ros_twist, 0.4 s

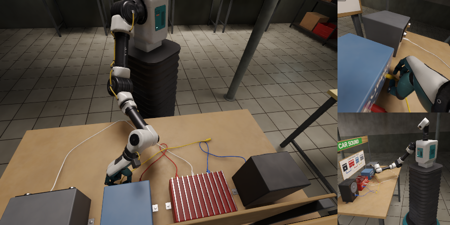R 399 -655 40, 32 -29 -90, -67 -75 0, 9, tips 18 29 107, 18 60 109, 6 45 63, -10 43 56, -22 41 51. Base. Camera 663 -712 716, -39 55 -74, 79 61 3

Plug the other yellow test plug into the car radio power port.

twist: {linear: {x: 0.015, y: 0.104, z: 0.076}, angular: {x: 0.00, y: 0.00, z: 0.58}}
gripper: {position: 0.021}
thumb: {thumb_x: 0.000, thumb_y: -0.006, thumb_z: 0.000}
index: {index_x: -0.003, index_y: 0.010, index_z: 0.000}
middle: {middle_x: 0.000, middle_y: -0.003, middle_z: 0.020}
ring: {ring_x: 0.000, ring_y: -0.006, ring_z: 0.017}
little: {little_x: 0.001, little_y: -0.004, little_z: 0.017}
cmd_vel: {linear: {x: 0.000, y: 0.000}, angular: {z: 0.000}}
